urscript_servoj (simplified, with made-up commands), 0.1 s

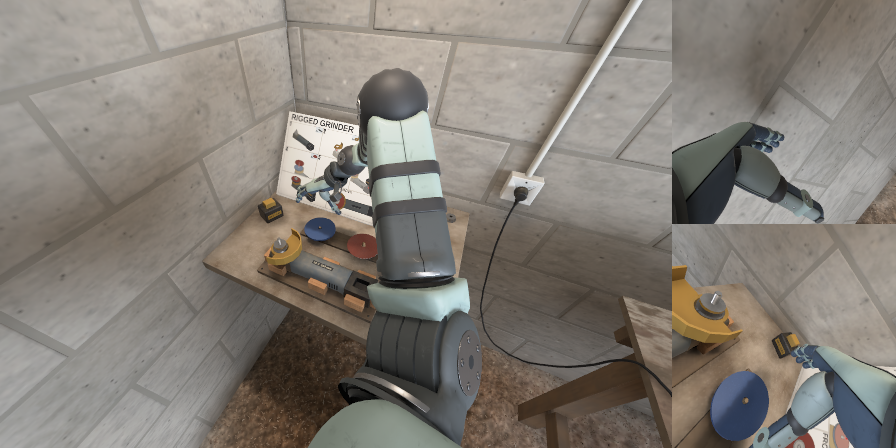R joints 144 36 -46 91 -38 -16 -41, 452 -532 122, -1 1 -100, 99 10 -1, 81, tips 13 -29 92, 18 105 95, 3 105 95, -11 106 92. L joints 152 18 40 114 46 -4 -3, 518 131 254, 5 4 -100, -100 -2 -5, 81, tips 13 11 103, 18 -89 104, 3 -90 105, -10 -90 102. Torso joints 743. Base. Head -58 45. Camera 97 -72 629, 38 -60 -70, -84 -54 0
right: servoj([2.5127, 0.6223, -0.8032, 1.5891, -0.6709, -0.2708, -0.7209])
right: rq_move(0)
right: set_thumb([0.013, -0.029, 0.092])
right: set_index([0.018, 0.105, 0.095])
right: set_middle([0.003, 0.105, 0.095])
right: set_ring([-0.011, 0.106, 0.092])
left: servoj([2.6572, 0.3157, 0.7065, 1.9847, 0.8054, -0.0781, -0.0485])
left: rq_move(0)
left: set_thumb([0.013, 0.011, 0.103])
left: set_index([0.018, -0.089, 0.104])
left: set_middle([0.003, -0.090, 0.105])
left: set_ring([-0.010, -0.090, 0.102])
set_torso([0.743])
set_base([0.000, 0.000, 0.0000])
set_head([-1.0050, 0.7787])

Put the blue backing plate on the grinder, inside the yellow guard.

right: servoj([2.4234, 0.6826, -0.7525, 1.5610, -0.6733, -0.2122, -0.7618])
right: set_thumb([0.013, -0.027, 0.093])
right: set_index([0.018, 0.105, 0.094])
right: set_middle([0.003, 0.106, 0.095])
set_base([0.000, 0.000, -0.0001])
